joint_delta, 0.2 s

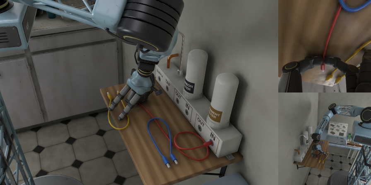R joints 40 93 49 113 81 -48 42, 516 110 884, -14 15 -98, -85 -53 4, 2, tips 0 -17 157, 30 122 159, 0 8 160, -30 125 157. Torso joints 848. Camera 329 -821 1649, 16 78 -60, 98 -20 0

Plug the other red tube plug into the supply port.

R499503499496501501497499t500499501i500503497m500495500r500500500
